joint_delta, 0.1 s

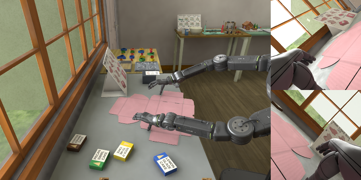R joints 80 27 -108 47 65 1 34, 782 -192 40, 50 17 -85, 80 29 53, 81, tips 13 -10 103, 18 89 104, 3 90 105, -11 90 102, -24 88 86. L joints 63 25 -63 45 80 -15 -18, 782 194 38, 50 -19 -85, -80 29 -53, 81, tips 13 10 103, 17 -88 105, 3 -90 106, -11 -90 102, -24 -88 86. Torso joints 701. Base. Camera 577 1008 706, 25 -84 -48, -96 -27 -2

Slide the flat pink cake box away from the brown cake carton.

R499492486487504512508500t500500500i500500500r500500500 L496494505489519502474500t500500500i500499499m500500500r500500500l500500501 B500500500
